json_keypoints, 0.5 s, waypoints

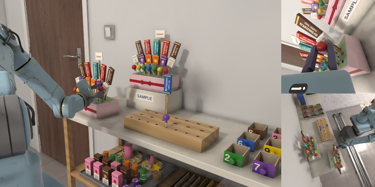R 609 322 132, 99 4 12, 12 -52 -84, 26. Base. Camera -94 -470 391, 76 61 -25, 63 -78 1
{"arm": {"points": [489.6, 316.6, 117.8, 605.7, 333.6, 151.7, 611.5, 309.6, 112.8]}, "base": [0.0, 0.0, 0.000]}

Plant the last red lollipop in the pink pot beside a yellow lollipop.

{"arm": {"points": [490.2, 325.8, 100.7, 606.7, 341.3, 132.2, 611.7, 320.5, 98.3]}, "base": [0.1, -0.2, 0.000]}
